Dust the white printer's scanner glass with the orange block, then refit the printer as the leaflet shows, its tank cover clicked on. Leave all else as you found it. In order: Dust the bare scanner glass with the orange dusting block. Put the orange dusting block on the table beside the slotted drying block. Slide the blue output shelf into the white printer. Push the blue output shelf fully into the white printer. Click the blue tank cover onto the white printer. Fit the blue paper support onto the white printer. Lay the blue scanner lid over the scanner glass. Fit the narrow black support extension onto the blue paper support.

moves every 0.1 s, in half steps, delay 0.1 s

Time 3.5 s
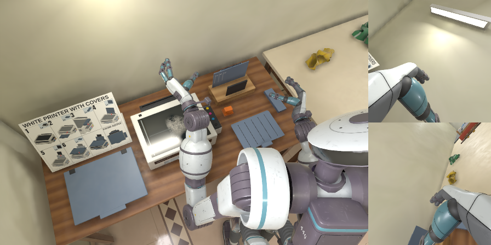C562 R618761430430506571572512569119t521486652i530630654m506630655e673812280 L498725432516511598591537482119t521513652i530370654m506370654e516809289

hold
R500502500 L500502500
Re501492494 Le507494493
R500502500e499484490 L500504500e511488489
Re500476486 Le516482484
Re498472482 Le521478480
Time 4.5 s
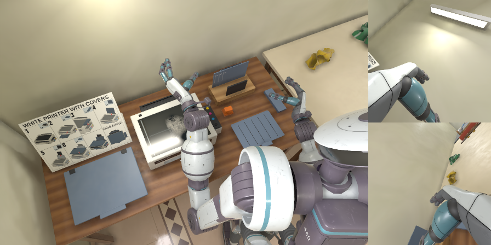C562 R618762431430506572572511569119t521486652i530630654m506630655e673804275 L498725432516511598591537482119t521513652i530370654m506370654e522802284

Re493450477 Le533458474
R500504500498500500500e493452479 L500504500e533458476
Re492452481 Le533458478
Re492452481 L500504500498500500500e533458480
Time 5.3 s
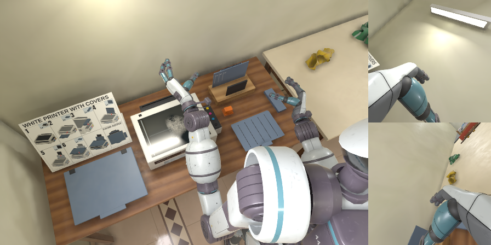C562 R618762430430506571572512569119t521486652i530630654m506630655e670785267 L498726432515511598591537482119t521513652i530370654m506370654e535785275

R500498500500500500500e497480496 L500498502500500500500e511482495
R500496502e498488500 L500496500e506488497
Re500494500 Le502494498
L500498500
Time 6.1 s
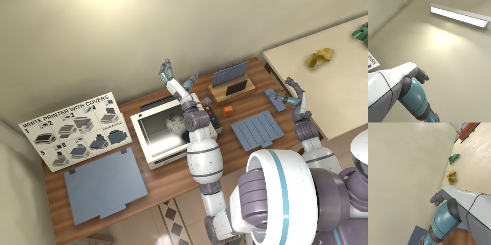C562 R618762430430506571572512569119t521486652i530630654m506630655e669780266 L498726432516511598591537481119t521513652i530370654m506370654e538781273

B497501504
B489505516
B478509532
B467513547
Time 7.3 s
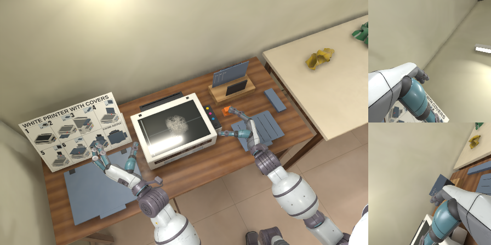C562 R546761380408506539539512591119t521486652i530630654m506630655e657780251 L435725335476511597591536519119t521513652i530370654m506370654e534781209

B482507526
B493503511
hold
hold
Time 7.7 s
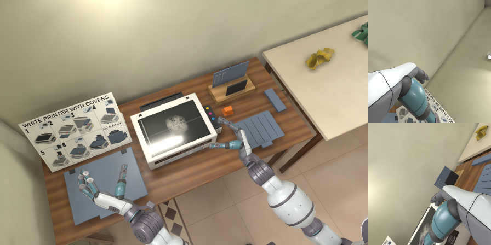C562 R536761370406506532533512594119t521486652i530630654m506630655e656780246 L429725317470511595590537525119t521514652i530370654m506370654e536781194

hold
hold
hold
hold
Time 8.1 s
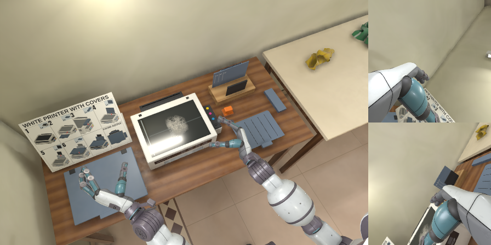C562 R537761371406506532533512594119t521486652i530630654m506630655e656780247 L429725318469511595590537525119t521514652i530370654m506370654e537781195

hold
Lt503499500i500501500m500501500
R500500500 L500500500t499491501i501500500m500518501
Lt498488501i501516504m500520501
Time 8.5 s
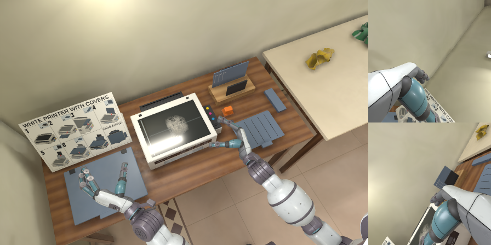C562 R537761371406506532533512594119t521486652i530630654m506630655e656780247 L429725318469511595590537525119t523513652i530371654m506371654e537781195

Lt498484501i502520504m498516502
Lt500485500i503520504m499519498
Li502520502m500519498
Li500520500m501519497
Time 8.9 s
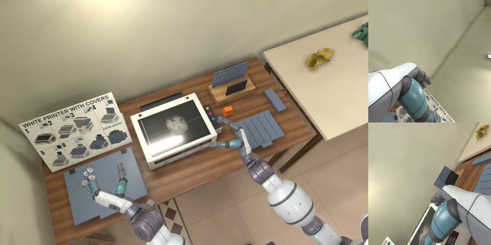C562 R537761371406506532533512594119t521486652i530630654m506630655e656780247 L429725318469511595590537525079t521494653i533392658m505397655e537781195

Li499520499m501518495
Li499520498m501518494
Li499519496m501517493
Li498519495m501516492
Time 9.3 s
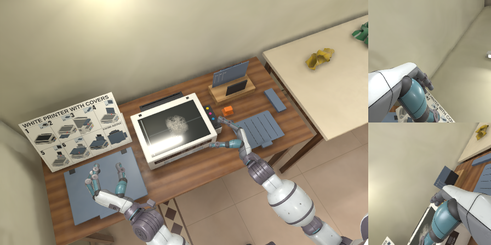C562 R537761370406506532533512594119t521486652i530630654m506630655e656780247 L429725318469511595590537525051t521491653i532418657m506421649e537781195

Li498518494m501515491
Li498516493m501515490
R500496500500500498500t500501501i500499501m500498500 L498498502500502500500i499512494m500514489
R503478506503498490500t500505501i500495501m500495500 L490490513497508496500i500508495m500512491
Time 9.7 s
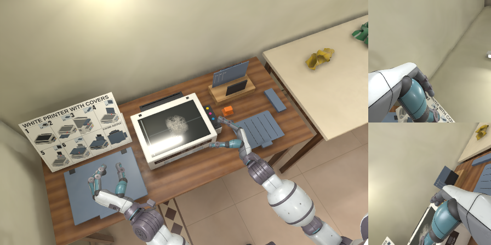C562 R537761371406506532533512594119t521486652i530630654m506630655e656780247 L429725318470511595590537525030t521491653i530440649m507440638e537781195

R506456513504494480500t500508501i500492501m500492500 L481480526491516491500i500506495m500511492
R509434521508492471500t500511501i500491500m500490500 L465472540487524488500e338460454
R513428528508490465500t500512501i500495499m500489500 L448476546483530488500i500504496e327446463
R514434530506490467500i500497498m500489500 L437488541485532490500i500504496e342440470
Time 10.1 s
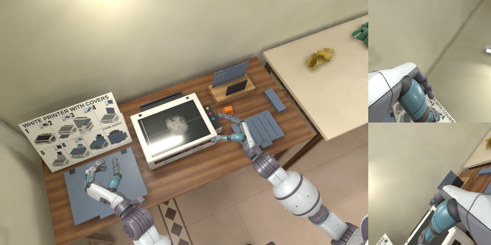C562 R538752373406519529530503595104t521495653i530618657m506621654e664779260 L425721324482518597594532511020t521491653i529448644m507453628e517777189

R514446532506492470500i500496499m500489500 L432500530487530492500i500504495e354430462
R514456532505492472500t500501498i500493499m500489500 L429512517489526495500i499503495e358414444
R516460536505492472500t500504499i500491500m500489500 L425520501490524499500i499503495
R517470542505492472500t500508500i500490500m500489500 L425536487492522501500i500503495
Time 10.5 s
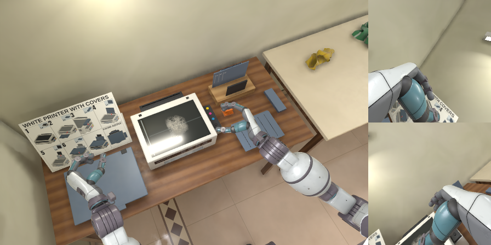C562 R542742380411538525525493597085t522503654i530611655m506607654e675772285 L412722330503527596595528489017t521491653i529453637m507453628e486763182

R518484551505492472500t500510500i500489500m500489500 L427552475493522505500i500503495
R519496561506490468500t500511500i500489500m500495500e536440599 L428562461497522512500i500502495
R522514567507490463500t500510500i500495500m500496500e536434597 L432572445498522518500
R522530567507490461500t500509500i500495500e532436585 L444580435499518524500
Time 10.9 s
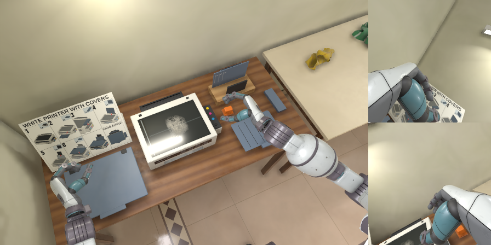C562 R546741391420555522516484597062t522514653i530598655m506596654e682762305 L397733324516531594591533474016t521491653i529456631m507453628e463738166

R520540565507490461500t500501500m500497500 L459580426501514528500
R519548561505490460500t501511499i500489499m500495499 L475584422504510533500
R517554557505490462500t500501500i500499500m500501500 L490580420506508535500
R515560554505488462500t500504500i500498500m500501500 L504578418506506537500
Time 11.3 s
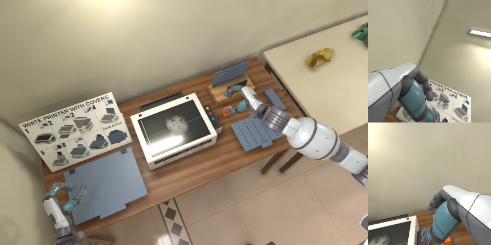C562 R551751404437575520504478597048t522523653i530590654m506592654e687750320 L390750309517533593579552467016t521491653i529456630m507453628e455723156

R514566552505488460500t499498500i500504500 L516570419508502537500
R514570550507490461500m500501500e489468541 L530566423507500539500
R512576548507490461500 L541562428507498539500
R514580548505488462500t500499500 L549554433505496539500e576558473
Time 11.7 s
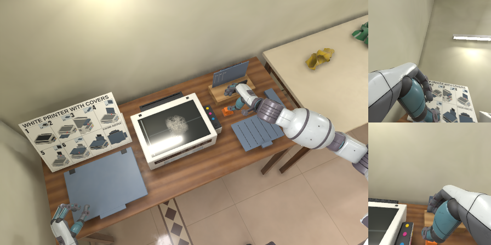C562 R555766415459589519489475596051t521523653i530593654m506594654e686743330 L393764293509533594561573469016t521491653i529456630m507453628e465730150

R513586544505488462500 L556552438506494537500e584558472
R513590542505488462500 L565548444506492537500e588554473
R508588533504490466500 L573546451504488537500e592552475
R504574521505492478500 L578542459504486537500
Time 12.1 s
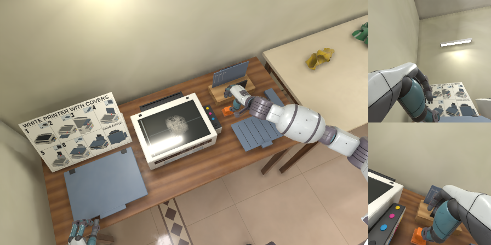C562 R559784424483597519473477594051t521522653i530594654m506594654e681739336 L405775280494530595540588474016t521491653i529456630m507453628e481741144

R501554506503496490500 L582544470500486534500
R502528500 L580544486498484532500
L566544506498482530500
R500500500500500500500 L543546527497482526500
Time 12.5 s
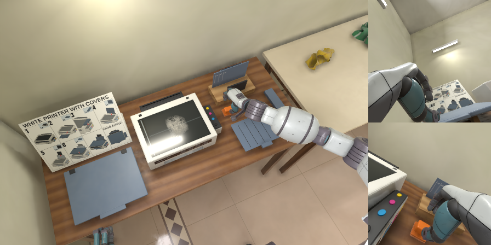C562 R559793426489597520469477592052t521522653i530594654m506594654e677740336 L420784275476527593520595477016t521491653i529456630m507453628e502752141

L519548541496484520500
L498542546495488511500
L491530537497494506500
L492514517
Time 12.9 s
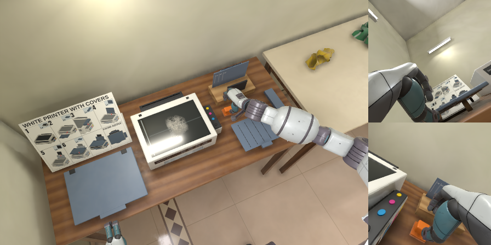C562 R559793426489597520469477592052t521522653i530594654m506594654e677740336 L423793283462526589510597477016t521491653i529456630m507453628e513762150

hold
hold
hold
R500516498t500503500i500498500m500497500
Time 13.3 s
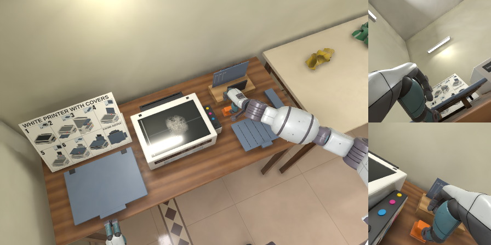C562 R559793426489597520469477592052t521522653i530594654m506594654e677740336 L422794284462525589510597477016t521491653i529456630m507453628e513763153

R500532496500500498500t500504500i500499500m500499500
R500542496t501514498i500492499m500496499
R500536500t500502500i500498500m500498500
R500534500t500505499i500497500m500498500
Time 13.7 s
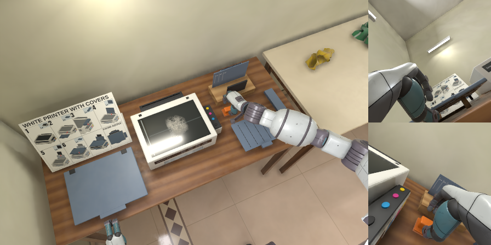C562 R559799425490597520469478592040t522530653i530589654m506592654e676742335 L422794284462526589510597476016t521491653i529456630m507453628e513763153

R500532498t499495501i500501501e496506498
R500520500
hold
Rt500498500
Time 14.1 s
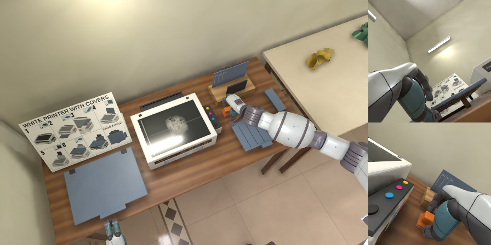C562 R560805425490597520469478592042t521527653i530590655m506590654e675744334 L422794284462526589510597476016t521491653i529456630m507453628e513763153

hold
Rt500502500i500498500m500499500
Rt500506500i500494500m500496500
Rt500510500i500491500m500492500
Rt500511500i500489500m500490500
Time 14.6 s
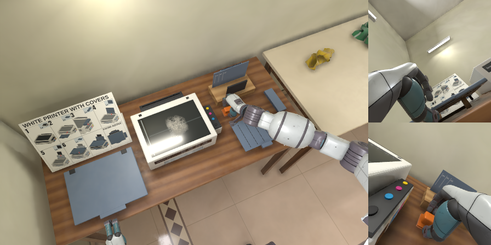C562 R559805425490597520469478592040t521528653i529587655m506589654e675744334 L422794284462526589510597476016t521491653i529456630m507453628e513763153

Rt500510500i500494500m500489500
Rt500499499i500499499m500501500
Rt502512496i500491497m500499499
Rt503526491i500482494m500495497
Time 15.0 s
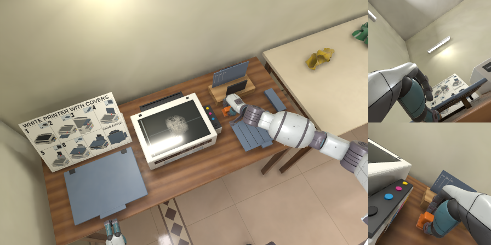C562 R559804425490597520469478592026t521535654i530581655m506581655e675744334 L422794284462526589510597476016t521491653i529456630m507453628e513763153

R500496500t504535487i500477492m500490496
R500470500
R498442500t505534487i499476491m501489496
R488414497
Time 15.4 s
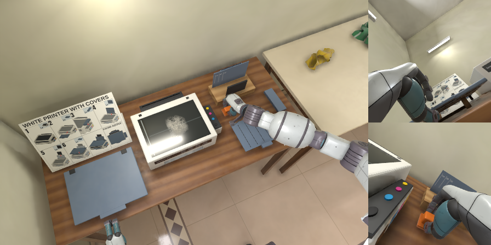C562 R559803425490597520469478592023t521537652i531579654m506581654e675743334 L422794284462526589510597476016t521491653i529456630m507453628e513764153

R475402491e497474526
R458400485m500489496e482476530
R444408481e464482530
R429420475e446492526 L500502500
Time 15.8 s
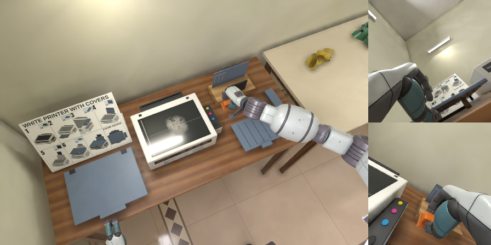C562 R555783424489597521469477592022t521537653i530579654m506581654e675739339 L422794284462525589510597477016t521491653i529456630m507453628e513764153

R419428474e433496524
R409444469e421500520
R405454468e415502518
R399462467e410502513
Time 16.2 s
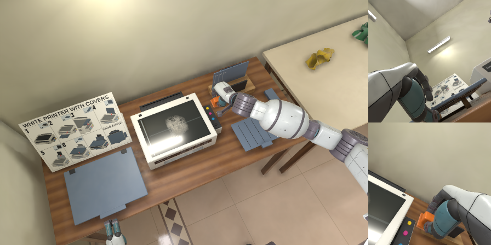C562 R539769418490597520469478592022t521537653i530579654m506580654e662738344 L422794284462526589510597476016t521491653i529456630m507453628e513764153

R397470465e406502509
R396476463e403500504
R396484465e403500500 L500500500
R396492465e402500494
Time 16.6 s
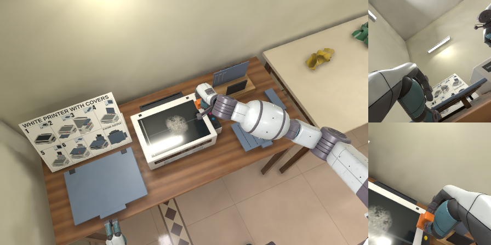C562 R518762411490597520469478592022t521537653i530579654m506580654e642738346 L422794284462526589510597476016t521491653i529456630m507453628e513764153

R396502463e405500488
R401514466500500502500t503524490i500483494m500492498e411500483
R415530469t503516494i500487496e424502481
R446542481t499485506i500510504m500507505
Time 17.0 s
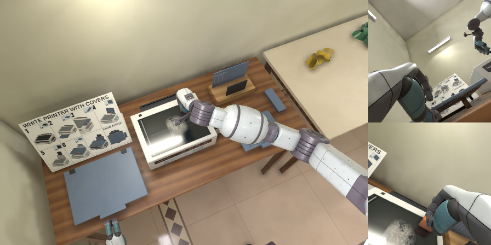C562 R496762404490597520469478593000t522555647i530567651m506570650e622738344 L422794284462526589510597476016t521491653i529456630m507453628e513764153

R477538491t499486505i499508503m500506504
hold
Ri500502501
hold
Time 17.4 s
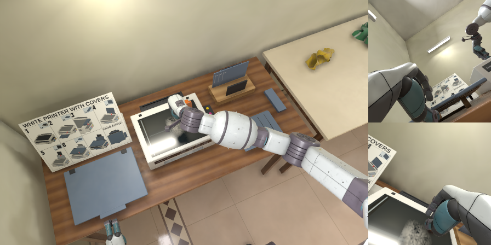C562 R489769401490597520469478593012t521543652i530575654m506575654e616739341 L422794284462526589510597476016t521491653i529456630m507453628e513764153

R500502500
R500500500t500499501i500501500m500501501
R502494502500492498500t500495501i500504500m500504501
R503486506500482498500t500492500i500508500m500508500
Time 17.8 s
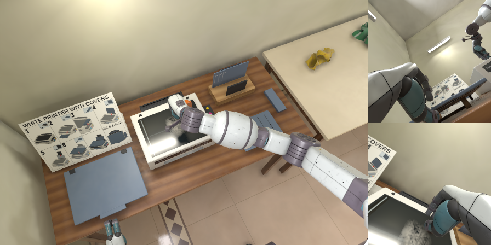C562 R489769401489597520469477592014t521541653i530575655m506575654e616739341 L422794284462526589510597476016t521491653i529456630m507453628e513763153

R507478509499474496500t500490500i500510500m500510500
R507474511497466496500t500489500i500511500m500511500
R507472511497462496500t500488500i500511500m500511500
R508472513497460496500t500488500i500511500m500511500 L500500500
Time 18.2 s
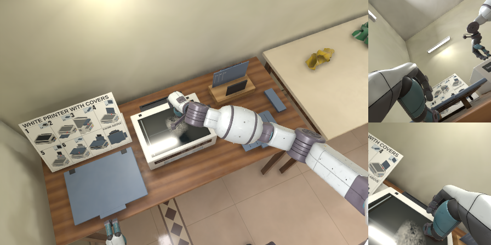C562 R490765403489598518453479586034t521531653i530585655m506586655e621736345 L422794284462526589510597477016t521491653i529456630m507453628e513763153

R508476513499460496500t500488500i500511500m500511500e534462534
R510484515499460496500t500488500i500511500m500511500
R512494518497460496500t501488500i500511500m500511500
R512498518497460496500i500509500m500509500
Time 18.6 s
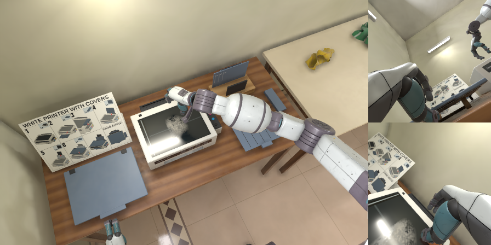C562 R492760405489598514430482569062t521517653i530599655m506600655e628728352 L422794284462526589510597476016t521491653i529456630m507453628e513763153

R512498518497460496500
R514500518497460494500t500498500
R514500520497462494500
R512500520497462496500
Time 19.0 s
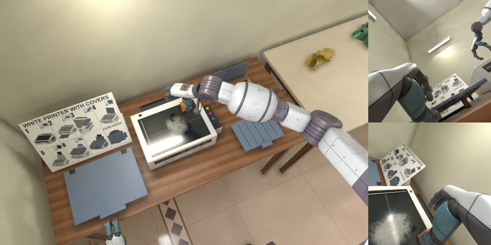C562 R494760409490599509413487547079t522508653i530608655m506608655e631722356 L422794284462526589510597476016t521491653i529456630m507453628e513763153

R512500518497460496500
R512500518497460494500
R512500518497462494500
R512502518497462494500
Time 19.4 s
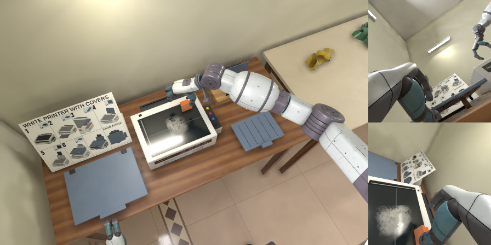C562 R497760412492600504403491521080t521508653i530608655m506608655e630716359 L422794284462526589510597476016t521491653i529456630m507453628e513763153

R512502518497462494500
R510504515499462494500
R506508513499464494500
R505514511499466494500
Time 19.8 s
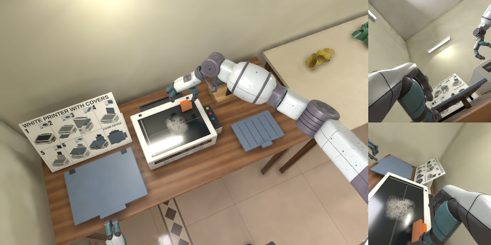C562 R500760415495600501400496493080t521508653i530608655m506608655e623712361 L422794284462526589510597476016t521491653i529456630m507453628e513763153

R503518506499468494500
R503518506499468494500
R503516504499472496500
R501512504499476496500
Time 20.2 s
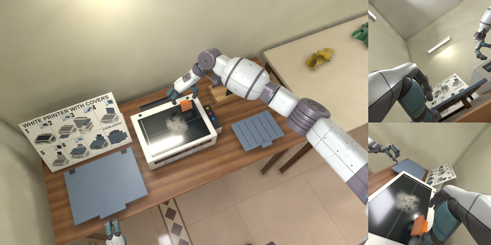C562 R501764417499600499405499469080t521508653i530608655m506608655e612708360 L422794284462526589510597476016t521491653i529456630m507453628e513763153

R501508504499486496500
R500502502500494498500
hold
hold
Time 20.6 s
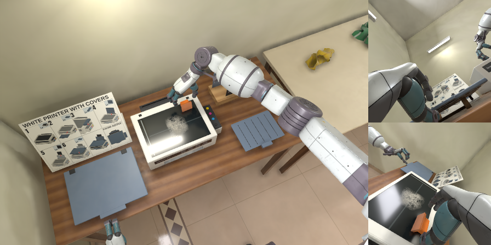C562 R501765418501600498409500458080t521508653i530608655m506608655e605705359 L422794284462526589510597476016t521491653i529456630m507453628e513763153

R504514499m500499500
R504532499502502500500t500504500i500497500m500496500
R504544499i500498500m500498500
R500538500t501516499i500490500m500495499
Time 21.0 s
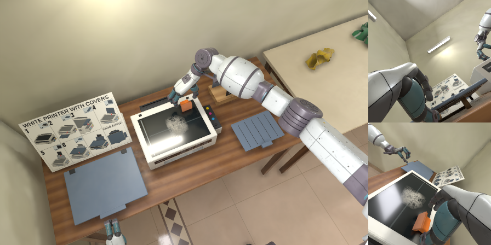C562 R502768418501600499409501459079t521508653i530608655m506607655e606706359 L422794284462526589510597476016t521491653i529456630m507453628e513763153

R500532500t500501500i500499500m500499500
R500530500t500506500i500495500m500496500
R500520500t499494500i500503500m500501500
R500508500
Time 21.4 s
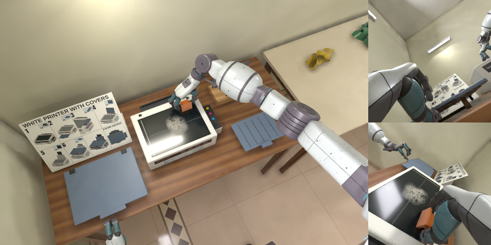C562 R502776418501600499409500459067t522516653i530603655m506604655e604709357 L422794284462526589510597476016t521491653i529456630m507453628e513763153

hold
hold
Rt500502500i500499500m500498500
Rt500506500i500495500m500495500
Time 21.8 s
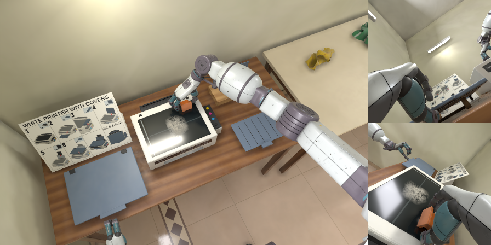C562 R502777418501600499409501459072t521512653i530604655m506605654e604709357 L422794284462526589510597476016t521491653i529456630m507453628e513763153

Rt500510500i500492500m500491500
Rt500511500i500490500m500489500
Rt500510500i500489500m500489500
Rt500509500i500489500m500489500
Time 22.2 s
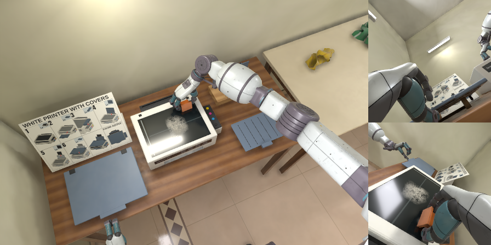C562 R502777418501600500409501459052t521523653i530595655m506594654e604709357 L422794284462526589510597476016t521491653i529456630m507453628e513763153

Rt500504499i500495499m500498499
Rt502517496i500488497m500497498
Rt503531491i499480494m500494497
Rt504534490i499477494m500492498
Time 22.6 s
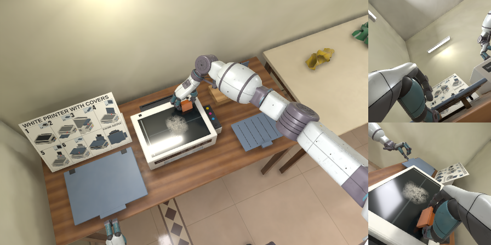C562 R502777418501600499409501459042t521527653i530591655m506588653e604709357 L422794284462526589510597476016t521491653i529456630m507453628e513763153

R500496500t504534489i499474493m500489497
R500484498506502501500t503533490m500485496e531500510
R503472494514504502500
R507470491524508505500i501478494
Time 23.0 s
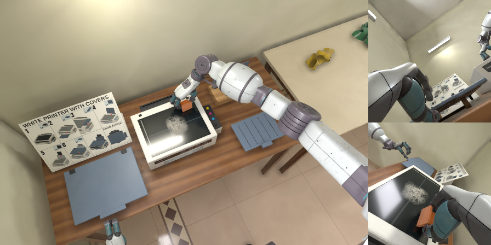C562 R502775418501600503408502460038t522529652i529587654m506589654e606709357 L422794284462526589510597476016t521491653i529456630m507453628e513763153

R505478489528510505500
R506490487530510506500t503531491i501481495m500487497
R504496484530510506500t502530492m500488497
R506504485530510506500t502529492i500482496
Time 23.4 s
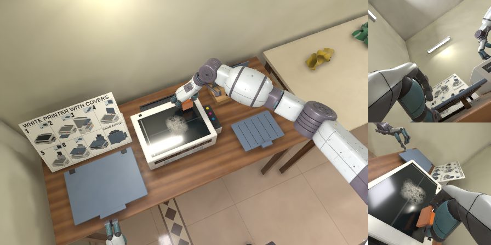C562 R503771416499597523406506467038t522529653i529587654m506589654e622713360 L423794284462525589510597477016t521491653i529456630m507453628e513763153

R506502487532510506500t502528492i500483496
R508502487532508506500t502527493i500484496m500489497
R508502485530508506500t501525493
R506502485530510506500t501525494i500485497
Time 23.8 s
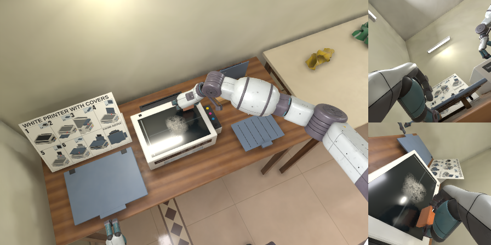C562 R504771414498590544403509476039t522529653i529587654m506589654e634717359 L422794284462526589510597476016t521491653i529456630m507453628e513763153

R506506487532510506500t501524494
R506504487532510506500e528524487
R506504487532510504500m500490497
R505502489532510504500t501524494i501486496
